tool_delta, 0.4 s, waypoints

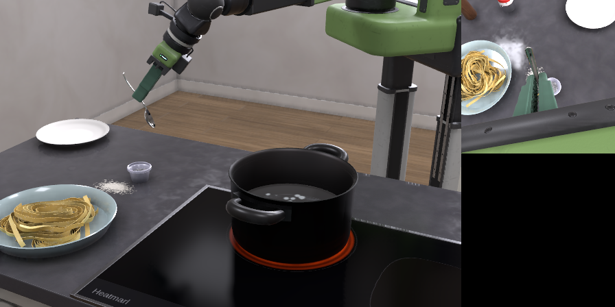R -198 403 1283, -58 80 17, 22 -5 97, 6. Camera 624, 0 39 92, 100 0 0

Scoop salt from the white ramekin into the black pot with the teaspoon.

R550529548500494500494
